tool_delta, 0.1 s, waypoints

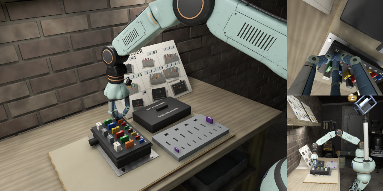R -134 471 781, -8 100 -3, 54 2 -84, 0, tips 0 -10 145, 4 5 144, -5 5 144. Base. Camera 555, -3 44 90, 100 6 0

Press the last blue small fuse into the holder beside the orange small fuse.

R501500509500501500530t500528480i472481472m528482473 B500501500
